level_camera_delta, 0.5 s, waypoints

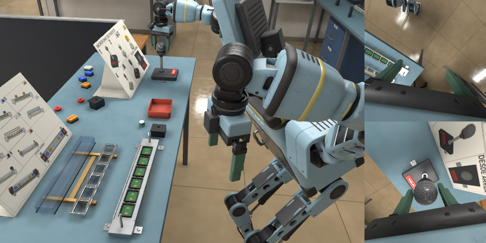R -101 580 1600, -2 100 1, -93 -2 37, 63. L 95 430 523, 0 100 0, 28 0 -96, 110. Base. Camera 1604, 1 55 84, 100 -1 0

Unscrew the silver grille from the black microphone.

R499501499498624501500 L500500500 B500500500
